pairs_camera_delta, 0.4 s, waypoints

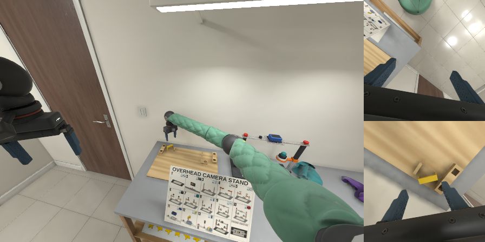R -94 145 1048, 0 87 50, -82 29 -49, 68. L -368 96 346, 0 87 50, -96 14 -25, 110. Base. Camera 796, 0 -86 -50

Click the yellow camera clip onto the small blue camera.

R: position x=-13 y=+62 z=+42 rotation rx=+0.3 ry=-1.2 rz=-0.6 | L: position x=+0 y=+0 z=+0 | base forward=+0 left=+0 turn_left=+0.0
